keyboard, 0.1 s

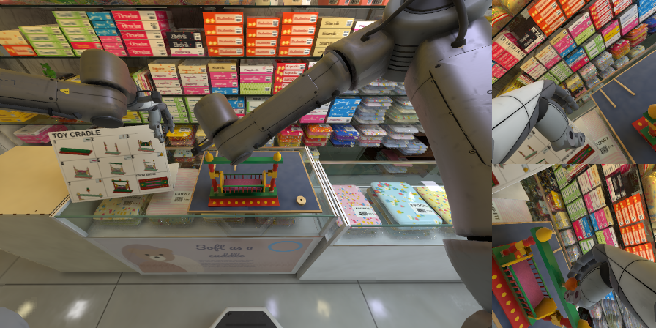R -14 354 436, 45 88 11, -30 3 95, 23, tips 15 30 134, 25 68 135, 7 71 135, -11 47 61. L -273 305 477, 0 100 -1, 1 -1 -100, 47, tips 13 -19 134, 25 -82 136, 6 -82 135, -11 -43 71. Base. Head 0 43. Camera 1484, 0 68 73, 100 0 0

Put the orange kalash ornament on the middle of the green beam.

R> f1 x15
